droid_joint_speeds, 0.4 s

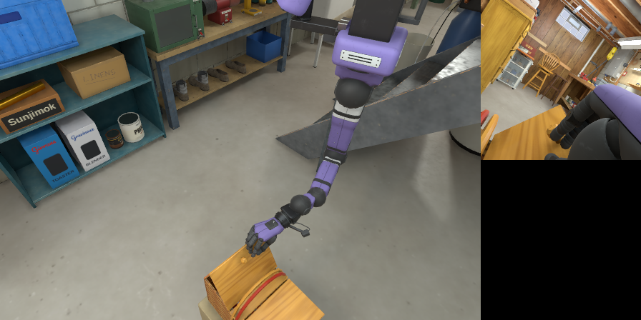R joints -90 -19 116 29 -25 3, 115 427 726, 19 53 -83, 46 70 55, 14, tips 15 33 122, 21 62 123, 4 62 123, -12 63 120, -27 65 108. Torso joints 312. Base. Camera -84 903 1714, 34 -62 -71, -88 -48 0

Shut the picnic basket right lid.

[0.94, -0.02, -0.35, -0.98, 0.35, 0.12, 0.84, 0.000, 0.000, 0.000, 0.000, 0.000, 0.000, 0.000, 0.000, 0.000, 0.000, 0.000, 0.000, 0.000, 0.000, 0.000, 0.000, 0.000, 0.000, 0.000]
